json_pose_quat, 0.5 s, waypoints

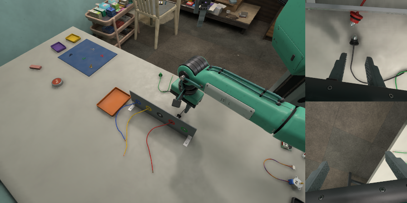R 547 -96 226, 0 0 -100, 0 100 0, 110. L 623 277 47, 1 -1 -100, 76 -65 2, 36. Camera 728 624 589, 3 -56 -82, -100 -3 -1
{"right": {"position": [0.547, -0.096, 0.226], "rotation": [0.001, 0.000, -1.000, 0.001], "gripper": 0.110}, "left": {"position": [0.623, 0.277, 0.047], "rotation": [0.008, 0.909, 0.417, 0.003], "gripper": 0.036}}

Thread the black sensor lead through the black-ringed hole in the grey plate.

{"right": {"position": [0.548, -0.097, 0.225], "rotation": [0.001, 0.000, -1.000, 0.000]}, "left": {"position": [0.643, 0.203, 0.060], "rotation": [0.007, 0.991, 0.135, 0.001]}}
